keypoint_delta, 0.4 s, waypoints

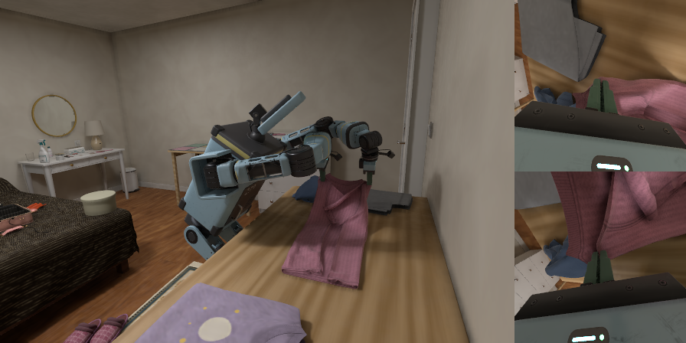R 306 374 1346, 13 95 29, -40 32 -86, 2. L 497 373 1251, 14 95 28, -39 31 -87, 3. Base. Camera 1333, -1 24 97, 100 4 0

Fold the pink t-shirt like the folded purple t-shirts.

R500500500498501496502498504 L500500500502499504498501496 B500490500
